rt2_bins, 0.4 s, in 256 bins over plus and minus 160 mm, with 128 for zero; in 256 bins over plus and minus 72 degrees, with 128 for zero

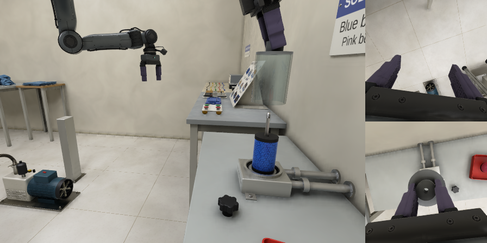R 455 -527 341, 28 -19 -94, -56 -83 0, 34. L 409 220 220, 1 -5 -100, -90 -43 1, 94. Base. Camera 67 -870 297, 42 87 -27, 90 -43 0

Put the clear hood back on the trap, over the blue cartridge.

0 127 122 122 128 127 127 255 128 128 128 128 128 128 0 128 128 128
